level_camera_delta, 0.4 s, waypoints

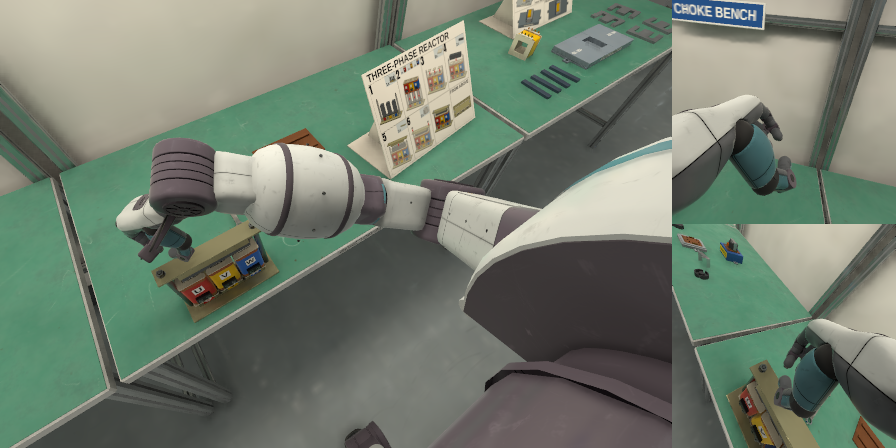R -316 547 299, -1 100 -3, -94 0 35, 6, tips 24 40 133, 26 77 135, 9 54 93. L -790 355 212, 12 67 73, 84 32 -43, 18, tips 24 -31 134, 25 -86 135, 8 -54 93. Base. Camera 1500, 0 83 55, 100 0 0

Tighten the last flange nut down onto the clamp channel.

R482513466482447502501t500500500i500500500m499501499 L500501500500500500501t500501500i500500500m500500500 B500500500
